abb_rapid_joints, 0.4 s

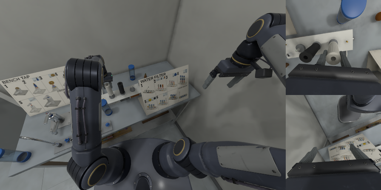R joints 34 -9 20 89 -16 95 -16, 316 -372 394, 0 0 -100, 0 100 0, 110. L joints -32 49 -53 78 19 65 -10, 552 227 164, 0 0 -100, -11 99 0, 40. Torso joints 575. Base. Camera 46 -6 719, 59 -4 -80, -7 -100 0
T_ROB_R: MoveAbsJ [33.9,-9.4,20.4,88.5,-16.2,95.1,-15.7], vmax, fine, tool0;
T_ROB_R: g_MoveTo 110.0;
T_ROB_L: MoveAbsJ [-31.5,49.2,-52.6,77.8,19.0,65.1,-9.6], vmax, fine, tool0;
T_ROB_L: g_MoveTo 40.4;
Set_torso [574.7];
Set_base [0.0,0.0,0.0];

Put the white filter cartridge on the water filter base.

T_ROB_R: MoveAbsJ [33.9,-9.4,20.4,88.5,-16.2,95.2,-15.7], vmax, fine, tool0;
T_ROB_L: MoveAbsJ [-30.7,51.5,-52.4,79.6,21.1,61.6,-11.1], vmax, fine, tool0;
T_ROB_L: g_MoveTo 34.4;
